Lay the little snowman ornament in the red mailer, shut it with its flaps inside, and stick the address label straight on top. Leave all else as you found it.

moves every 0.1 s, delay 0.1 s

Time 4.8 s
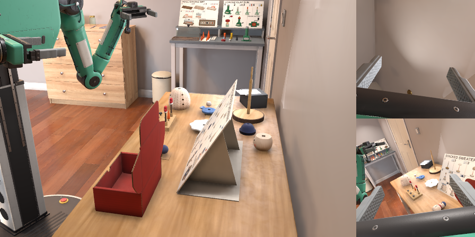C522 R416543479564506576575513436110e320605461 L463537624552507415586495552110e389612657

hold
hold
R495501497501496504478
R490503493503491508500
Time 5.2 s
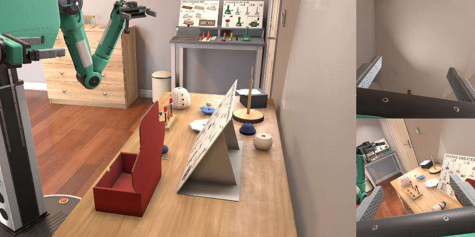C522 R415544479563507577576514436108e320605461 L463537624552507415586495552110e388612657

R486505488505487513500
R484507485508484518500
R483508482513486521500
R484510483517491522500
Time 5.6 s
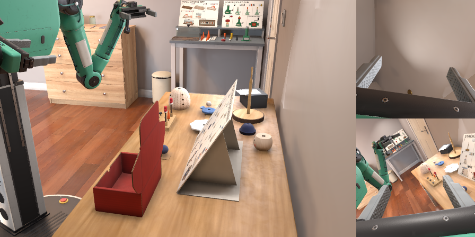C522 R410546473544510589581537455088e320599453 L463537624552507415586495552110e388612657

R488510486520497522500
R492510490521502521500e483506507
R496510493522505520500e481511514
R500510495523508519500
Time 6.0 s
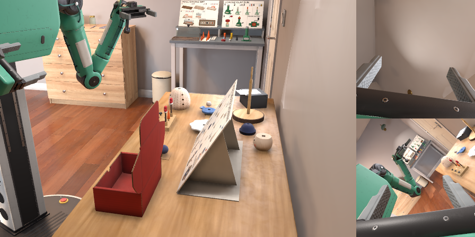C522 R405551467541496591565572475088e314599453 L463537624552507415586495552110e389612657

R503511498524510518500
R504511500524511517500
R505511501524511516500
R506511502524511516500
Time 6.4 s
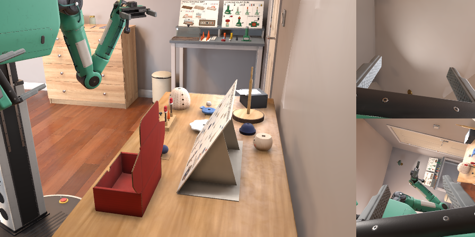C522 R407556466557478579539592497088e303605461 L463537624552507415586495552110e389612657

R507512503524511516500
R508513504524510516500
R509514506524510516500e480507525
R509515507524510516500
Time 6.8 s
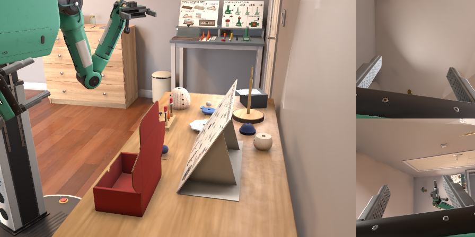C522 R411562467575469559517594528088e292608472 L463537624552507415586495552110e389612657

R510516509525510516500
R511516510526509516500
R512517511526508515500
R512519513525508515500
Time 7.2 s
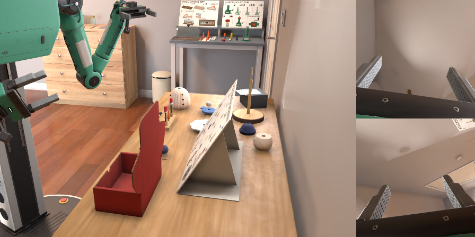C522 R416569471589471535501579561088e284609479 L463537624552507415586495552110e389612657

R512519514524507515500
R512518515523506514500
R511516514519505512500
R510514513517504510500
